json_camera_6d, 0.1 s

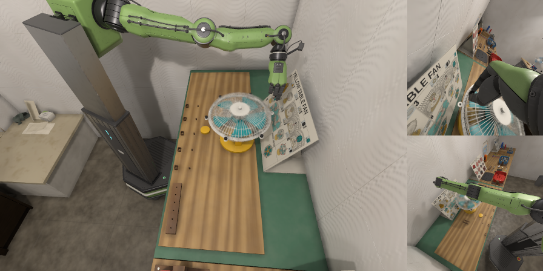R 300 -162 854, 9 66 74, -19 74 -64, 0, tips 16 36 124, 17 57 126, 6 45 63, -10 43 56. Base. Camera 887, -7 -61 -79
{"arm": {"position": [0.300, -0.162, 0.854], "rotation": [0.977, 0.083, -0.198, -0.193, 0.743, -0.641], "gripper": 0.000, "thumb": [0.016, 0.036, 0.124], "index": [0.017, 0.057, 0.126], "middle": [0.006, 0.045, 0.063], "ring": [-0.010, 0.043, 0.056]}, "base": [0.000, 0.000, 0.000]}

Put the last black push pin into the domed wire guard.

{"arm": {"position": [0.301, -0.150, 0.870], "rotation": [0.977, 0.084, -0.197, -0.193, 0.742, -0.642], "gripper": 0.000, "thumb": [0.018, 0.053, 0.118], "index": [0.020, 0.040, 0.119], "middle": [0.006, 0.045, 0.063], "ring": [-0.010, 0.043, 0.056]}, "base": [0.000, 0.000, 0.000]}
